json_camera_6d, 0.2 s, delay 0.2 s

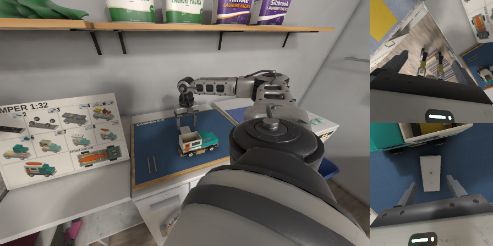R 7 13 636, 0 81 58, -93 22 -31, 74. L -408 73 111, 0 81 59, 53 -50 69, 110. Base. Head -58 36. Camera 469, 0 -81 -59
{"right": {"position": [0.007, 0.013, 0.636], "rotation": [0.378, 0.540, -0.752, -0.926, 0.223, -0.305], "gripper": 0.074}, "left": {"position": [-0.408, 0.073, 0.111], "rotation": [-0.849, -0.310, 0.427, 0.528, -0.499, 0.687], "gripper": 0.110}, "base": [0.000, 0.000, 0.000], "head": [-1.012, 0.627]}

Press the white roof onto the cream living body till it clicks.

{"right": {"position": [0.006, 0.022, 0.659], "rotation": [0.201, 0.572, -0.795, -0.980, 0.121, -0.161], "gripper": 0.074}, "left": {"position": [-0.408, 0.073, 0.111], "rotation": [-0.849, -0.310, 0.427, 0.528, -0.499, 0.687], "gripper": 0.110}, "base": [0.000, 0.000, 0.000], "head": [-1.011, 0.628]}
